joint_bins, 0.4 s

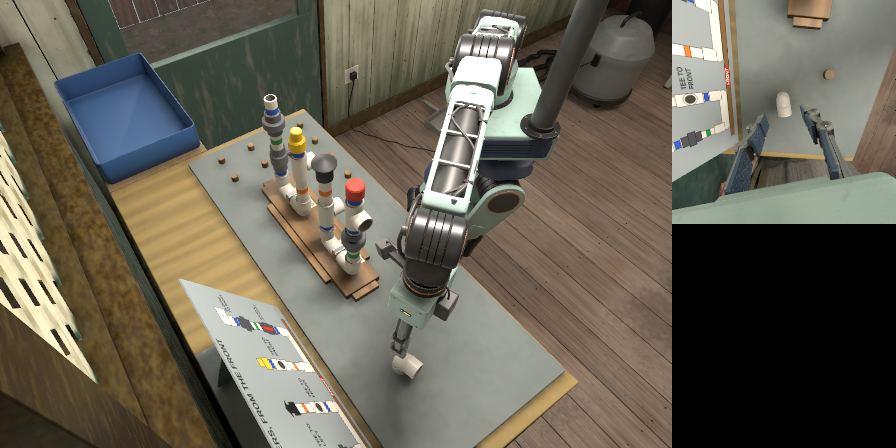R joints -69 62 6 37 -6 81 107, 253 645 164, 0 -1 -100, -57 -82 1, 58. Torso joints 415. Base. Camera 362 1001 926, 3 -61 -79, -100 -3 -1

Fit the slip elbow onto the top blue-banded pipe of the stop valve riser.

126 135 123 137 131 111 153 107 128 128 128 128
